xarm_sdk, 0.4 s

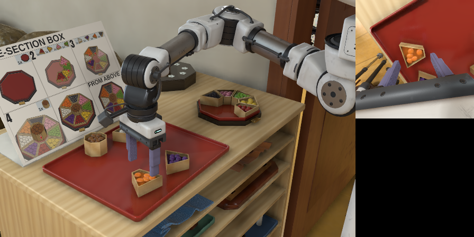R 551 329 70, 0 0 -100, 99 -12 0, 72. Base. Camera -80 922 630, 59 -66 -46, -74 -67 1
arm.set_servo_cartesian([551.1, 329.0, 69.6, -179.9, 0.1, 83.0])
arm.set_gripper_position(555)
base.move(0.0, 0.0, 0.0)

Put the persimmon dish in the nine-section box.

arm.set_servo_cartesian([550.4, 333.1, 64.4, -179.9, -0.2, 83.2])
base.move(-0.2, 0.1, 0.0)
